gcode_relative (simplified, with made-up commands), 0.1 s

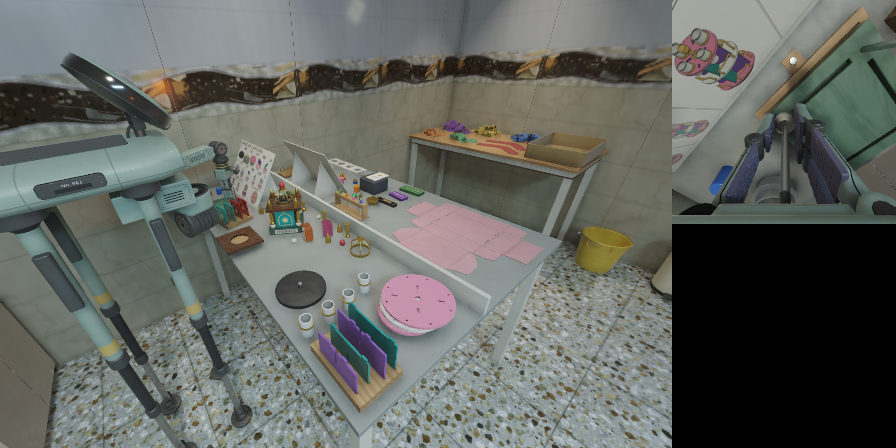R 491 462 55, 0 0 -100, -74 -68 -1, 22. Base. Camera 72 -1000 663, 53 68 -51, 77 -63 -4

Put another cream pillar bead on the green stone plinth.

G91 G1 X0.0 Y0.0 Z0.0 A0.0 B0.0 C0.0 S36.9
